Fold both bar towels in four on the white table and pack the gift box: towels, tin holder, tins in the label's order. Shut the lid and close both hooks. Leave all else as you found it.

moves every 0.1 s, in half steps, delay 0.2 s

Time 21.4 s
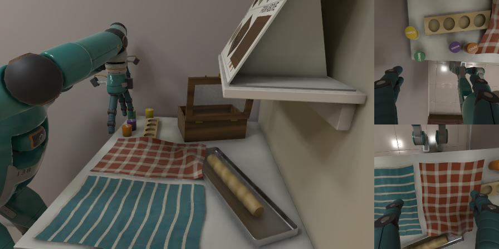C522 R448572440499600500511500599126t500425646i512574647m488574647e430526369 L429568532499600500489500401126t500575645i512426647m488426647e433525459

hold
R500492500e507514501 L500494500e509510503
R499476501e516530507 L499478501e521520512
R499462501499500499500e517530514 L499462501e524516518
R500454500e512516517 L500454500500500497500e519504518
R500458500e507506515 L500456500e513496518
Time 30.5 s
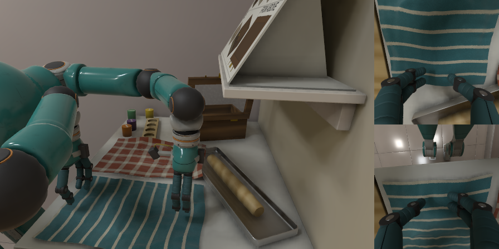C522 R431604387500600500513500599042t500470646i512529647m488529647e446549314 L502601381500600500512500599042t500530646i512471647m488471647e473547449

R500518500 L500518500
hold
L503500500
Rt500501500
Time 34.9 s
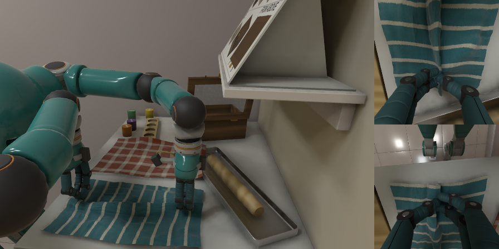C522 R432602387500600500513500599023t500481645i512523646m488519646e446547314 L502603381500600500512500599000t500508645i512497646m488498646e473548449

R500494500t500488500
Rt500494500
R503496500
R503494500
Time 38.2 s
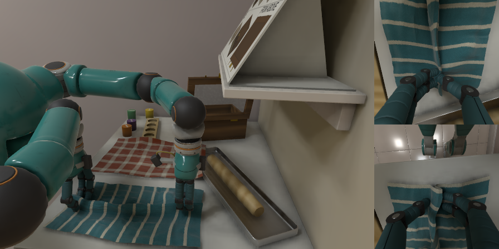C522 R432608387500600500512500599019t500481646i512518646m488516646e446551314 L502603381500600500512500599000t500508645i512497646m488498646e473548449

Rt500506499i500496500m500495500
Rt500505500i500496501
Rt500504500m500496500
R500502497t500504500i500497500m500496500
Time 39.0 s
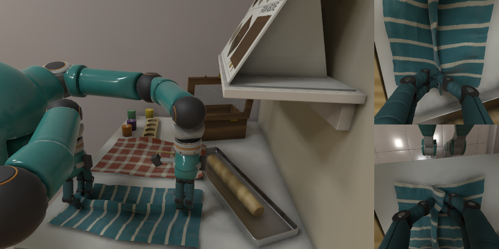C522 R432607387500600500513500599003t500490646i512511646m488509647e446551313 L502603381500600500512500599000t500508645i512497646m488498646e473548449

R500480500t500505500i500496500m500495500
R500488500t500506499i500495500m500494499
R500496500t500504499i500495500m500494499
Rt500503499i500494500m500496499
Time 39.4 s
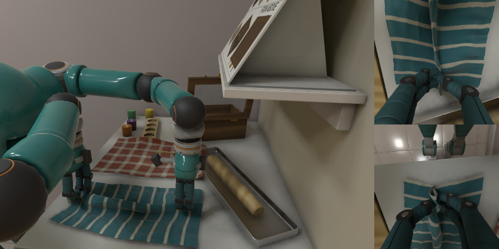C522 R432603387500600500513500599000t500493647i512508647m488506648e446548314 L502603381500600500512500599000t500508645i512497646m488498646e473548449

Rt500505498i500498499m500496498
R499498499t500514494i500492496m500489495 L500496497
R498482490499500501500t500522488i500486492m500483491 L500476492497500500500e500482494
R498460482497500500500t500527484i500481490m500479489 L498452482496500501500e497468486
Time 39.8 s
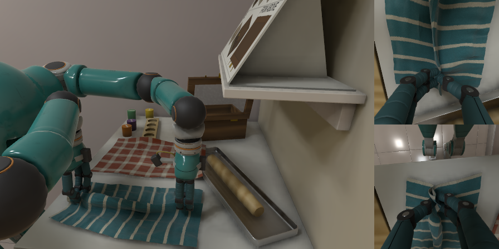C522 R432603387500600500513500599000t500492647i512506648m488506648e446548314 L502603381500600500512500599000t500508645i512497646m488498646e473548449

R495442470494500500500 L497428469494500500500
R495430459493500502500 L494416458494500500500
R494430449492500503500t500525485 L494416449492500500500
R494438449490500502500 L494426446489500503500
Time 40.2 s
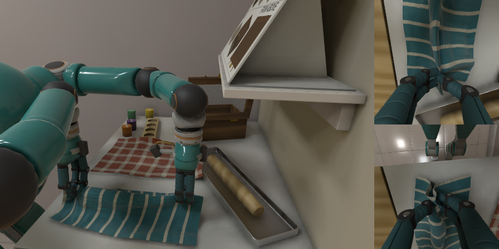C522 R431591381500600496513504599000t500494647i512506647m488505648e443540309 L502588375500600496512504599000t500508645i512497646m488498646e471540444

R495462470484500502500e492456503 L498458476483500503500
R500490500477500503500e517456539 L503494514477500503500
R506522537476500505500e541472579 L508528549475500503500
R509544559477500503500e554500600 L509550568477500503500
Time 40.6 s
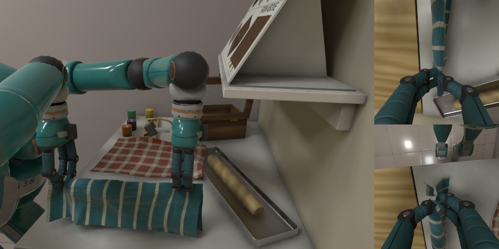C522 R430583373499599488512512598000t500494647i512506647m488505648e441530309 L501578368498599487512513598000t500508645i512497646m488498646e471537444

R509552562482500502500e547510607 L508558569482500502500
R508552558484500502500e532498599 L506558565484500502500i500517491
R506550554486500500500e524500590 L506552559486500503500
R506550554487500502500e519516589 L508556561486500503500
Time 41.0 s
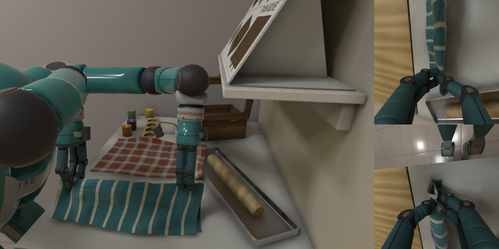C522 R432593386496596471512530595000t500494646i512506647m488505648e451529331 L503590383497595470512530595000t500508645i512497646m488498646e475548467

R508548552487500502500e517528580 L509554559486500503500
R508542549487500502500 L508548555487500502500
R505532541490500502500 L505536544490500502500
R503520528494500500500 L505526532e489512537
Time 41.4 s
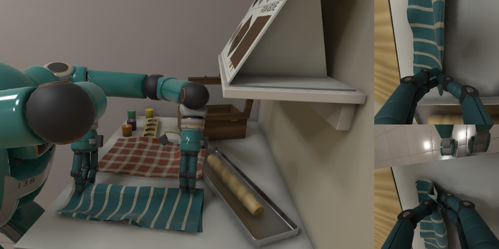C522 R434603397495592461511540591000t500495646i512506647m488505648e454534349 L504602395495592461511540591000t500508645i512497646m488498646e472557484

R500510514497500500500 L503514517497500500500e495502520
R500504506
hold
hold
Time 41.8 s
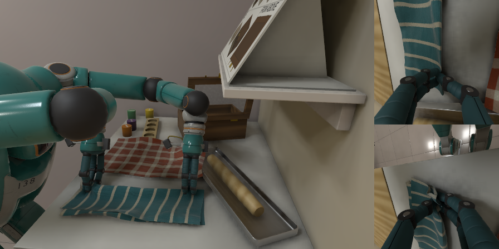C522 R434606401495590458511543590000t500495646i512506647m488505648e454536355 L505605400495591458511542590000t500508645i512497646m488498646e471559489

hold
R500498500t500524486 L501498501t500480489
R501496501t500513492i500492495m500490494 L501496501t500489494i500506496m500506496
R501494504t500491498i500511499m500510498 L501496504t500509499i500487500m500486500
R500496506t500480499i500520500m500522499 L502496507t500521500i500480500m500480500
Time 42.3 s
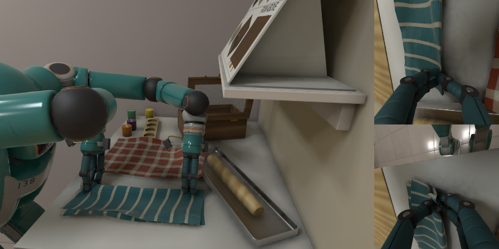C522 R434606401495591458511542590000t500494646i512506647m488505648e454536355 L505605400495591458511542590000t500508645i512497646m488498646e471559489

R500496508t500472500i500521500m500522500e497486511 L502494510t500524501i500472501m500471501
R502490513i500520500m500521500e496474513 L500490511t500519501m500478501
R503472520t500489500i500511500m500511500e492458520 L502474518i500487500m500487500
R503454528501500499500 L502458527t500503500i500495500m500496500
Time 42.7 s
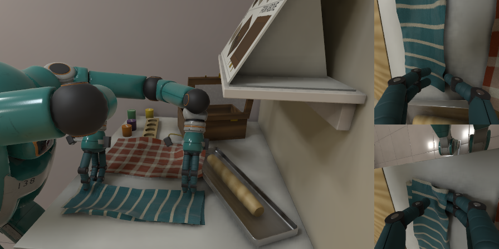C522 R435604404495591458511542590042t500469645i512528646m488528646e454533357 L505603402495591458511542590042t500531645i512471647m488471646e470558490

R505448547510500498500 L498448542507500498500i500499500m500499500
R504454565518498498500 L489454560518498498500
R504470588528498497500 L481470579530498498500
R505486603537498497500 L471488595538498495500
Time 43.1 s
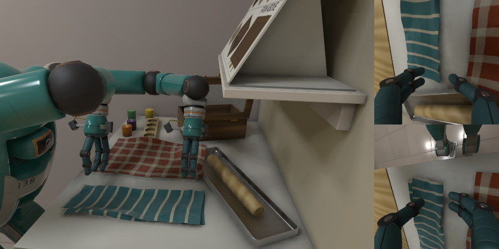C522 R435594413496593464511536593046t500468645i512531647m488531647e452526362 L504594411496593463511537592046t500532645i512469647m488469646e469552495

R506496612538498495500e496506533 L467498602541498495500
R506500612535498495500e496520538 L466502604537498497500
R504506610530498495500 L466506601528500497500
R505512603521498498500 L470512594521500498500e464480560
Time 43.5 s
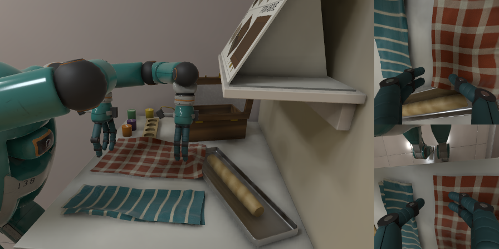C522 R437593440499600492510508599046t500468645i512531647m488531647e451529370 L496592435500600492510508599046t500532645i512469647m488469646e465545505

R504512579 L478514571
R502510552504500499500 L486510545504500501500
R503506528 L493506524
R502504513 L497502511
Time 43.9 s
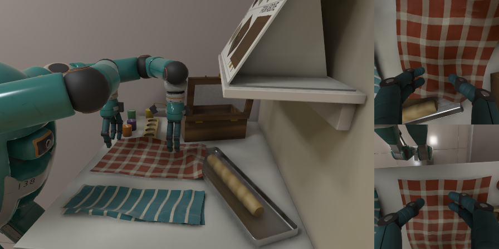C522 R437595455500600499510501600046t500468645i512531647m488531647e448533381 L492594449500600499510501600046t500532645i512469647m488469646e458542515

hold
L499500501
hold
hold
R506526500501502501500
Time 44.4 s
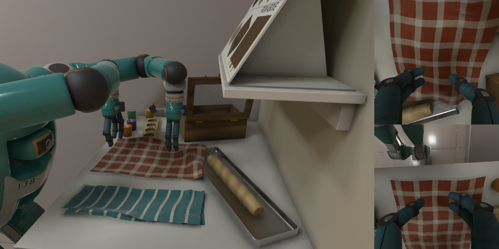C522 R437595456500600499510501600046t500468645i512531647m488531647e448533383 L492595450500600500510500600046t500532645i512469647m488469646e457542516

R511550500
R510556498500502500500
R504546501
R494532503
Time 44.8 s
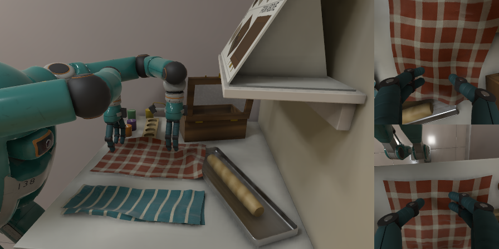C522 R439605456500600500511500599046t500468645i512531647m488531647e448538383 L492595450500600500510500600046t500532645i512469647m488469646e457542516

R484518502
R476508502e497496503
R470504502500500500500e496492507
R466504503
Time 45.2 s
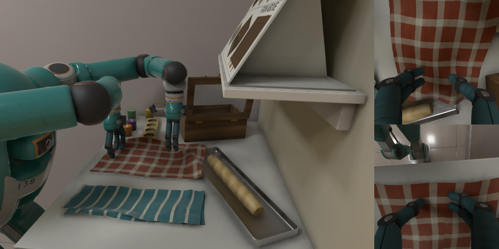C522 R436608457500600500512500599046t500468645i512531646m488531646e448540383 L492595450500600500510500600046t500532645i512469647m488469646e457542516

R466504503
R466504503
R470504502
R480504500
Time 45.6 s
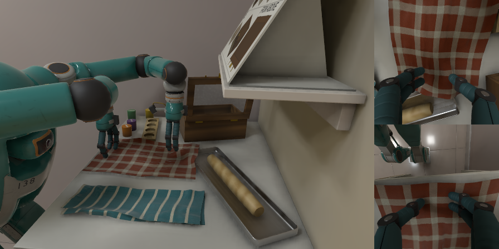C522 R429608458500600500512500599046t500468645i512531646m488531646e447539385 L492595450500600500510500600046t500532645i512469647m488469646e457542516

hold
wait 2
Ri500501501
R500500500t500504500i500496500m500495500 L504510501t500496500i500505500m500505500
R500492500 L513528504
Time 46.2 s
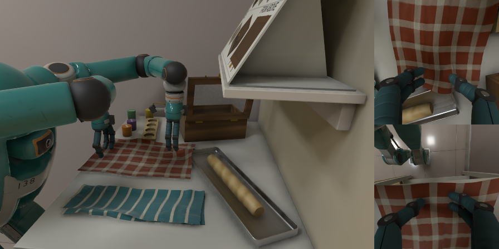C522 R427608458500600500512500599046t500468645i512531646m488531646e447539386 L492595450500600500510500600046t500532645i512469647m488469646e457542516

R503488500500502500500t500505500i500495500 L517544505500502500500t500496500i500505500
R511492500t500505500i500495500m500495500 L517550505t500496500i500505500m500504500
R513504498t500504500i500495500m500495500 L514546505500502500500t500496500i500505500m500504500
R508514500t500504500i500495500 L509536503t500496500i500505500m500504500
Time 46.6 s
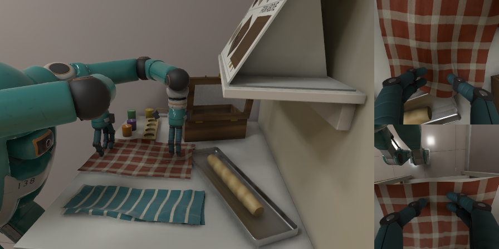C522 R428606458500600500512500599036t500473645i512526647m488526646e447539386 L495603451500600500511500599037t500528645i512474647m488474646e458545516

R503514500t500504500i500495500m500495500 L503522500t500496500i500505500m500504500
R500508500t500504500i500495500m500495500 Lt500496500i500505500m500504500
Rt500504500i500495500 Lt500496500i500505500m500504500
Rt500504500i500495500m500495500 Lt500496500i500505500m500504500
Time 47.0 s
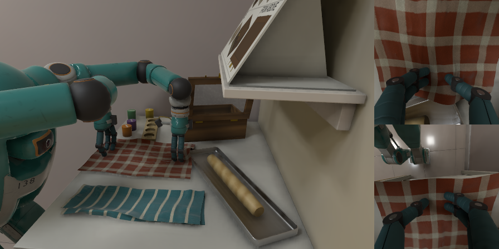C522 R429608458500600500513500599025t500478645i512520646m488520646e447540385 L496607452500600500511500599027t500523645i512481647m488479646e458548516

Rt500504500i500495500m500496500 Lt500496500i500505500m500504500
Rt500504500i500496500m500496500 Lt500496500i500505500m500504500
Ri500496500m500496500 Lt500496500i500505500m500504500
Rt500504500i500496500m500496500 Lt500495500i500505500m500504500
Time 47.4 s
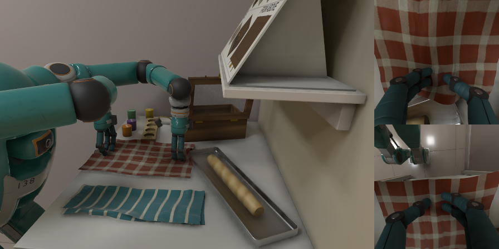C522 R429608458500600500513500599016t500482645i512515646m488515646e447540385 L496607452500600500511500599019t500520645i512486647m488483646e458548516

Ri500496500m500496500 Li500505500m500504500
Rt500503501i500496501m500496501 Lt500495500i500505500m500504500
Rt500503501i500496501m500496501 Lt500495500i500505500m500504500
Rt500503500i500496500m500496500 Lt500495500i500505500m500504500
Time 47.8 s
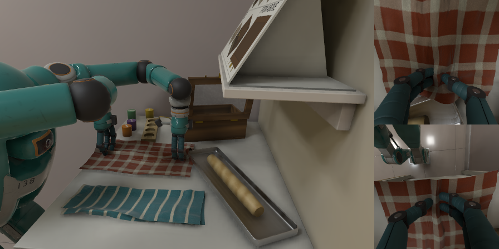C522 R429608458500600500513500599010t500485645i512512646m488512646e447540385 L496607452500600500511500599011t500517645i512490647m488487646e458548516

R501504499t500504500i500495500m500495500 L500502500t500495500i500505500m500504500
R501500499t500505500i500495500m500494500 L500498500t500495500i500505500m500504500
R500494500i500495500 L500494500t500495500i500505500m500504500
R500488500t500504500i500495500m500495500 L500486500t500495500i500505500m500504500
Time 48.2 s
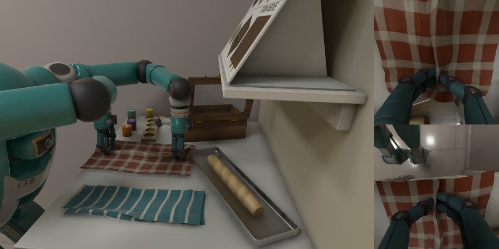C522 R430607458500600500512500599000t500490645i512506647m488506647e447540385 L496607452500600500511500599000t500511646i512496647m488492646e458548516

R499482499t500505500i500494500m500495500 L500480500t500494500m500505500
R499480499t500506500 L500478500t500493499i500504499m500505500
R499484501t500504499 L500484500t500498499m500506500
R500492500t500511495i500490496m500490496 Lt500492497i500507497m500505498
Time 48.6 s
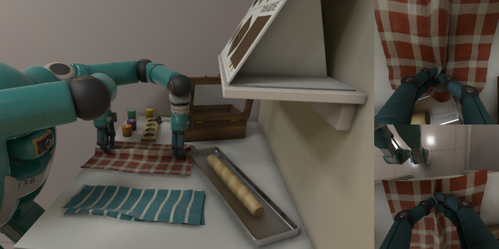C522 R429604457500600500512500599000t500491647i512504648m488504648e447538385 L496604452500600500511500599000t500510647i512496648m488493648e458546516

R500498500t500520490i500484492m500483492 Lt500483492i500513493m500511494
Rt500526485i500479488m500479488 L500500500t500475487i500519490m500516491
Lt500473485i500521488m500519490
hold
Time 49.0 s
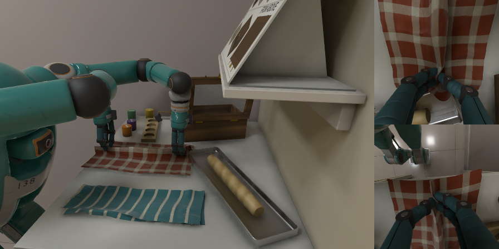C522 R430603458500600500512500599000t500492646i512503648m488503648e447537385 L496603452500600500511500599000t500509647i512496648m488495647e458546516

Lm500518491
hold
R500494500 L503494500
R501468499501500501500 L503468500501502499500
R504438499504500501500e501468487 L506440500504502499500
R508412500509500503500e501454482 L508414500507500498500
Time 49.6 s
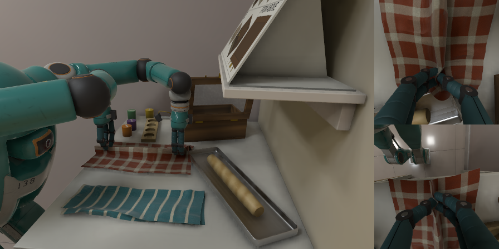C522 R430600457500600501512499599000t500492646i512503648m488503648e447536385 L496600452500600500511500599000t500509647i512496648m488496647e458545516

R510402498513500504500e504456473 L513402498513500498500
R511414486517500505500e512470453 L514412486518500498500e526450450
R510442470523500505500 L511440466523500497500e530446437
R504496445524502504500 L502496443525500497500e536456423
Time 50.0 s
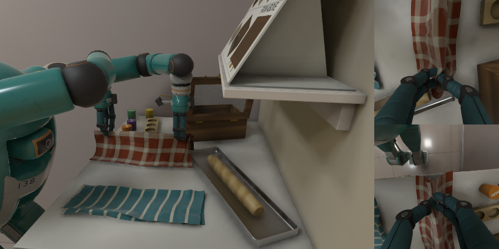C522 R432583457498600508512493599000t500492646i512502648m488503648e448528378 L498583452501600507511493599000t500509647i512496648m488496647e461536510

R495544428523502505500 L495542428524500498500e537476410
R491564424521502504500 L492562425521500498500e536492409
R491564429518502504500 L491564429518500498500
R489562434514500503500 L492562434517502497500
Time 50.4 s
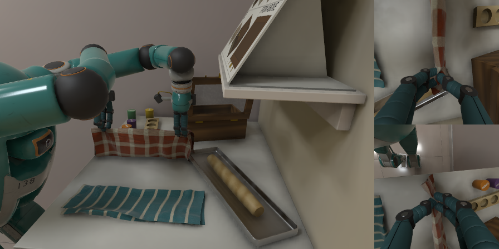C522 R432585445495597525514476596000t500492646i512502647m488503648e454536356 L498584439502597524511476596000t500508646i512496648m488495647e469530492

R491562435514500503500 L492560436514502497500
R492560436514502503500 L492560436513500498500
R492554439513502501500e479546413 L492554439513500498500e507516418
R492542451510500498500 L494540452510500498500e502500426
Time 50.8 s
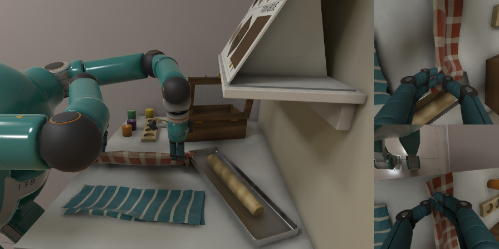C522 R430598431494593537515464592000t500492646i512502647m488503648e454549335 L496598425504593536511464593000t500508646i512496648m488495647e474537473

R492528465507500498500 L495526465507500498500e498498451
R496516482 L497516483
hold
hold
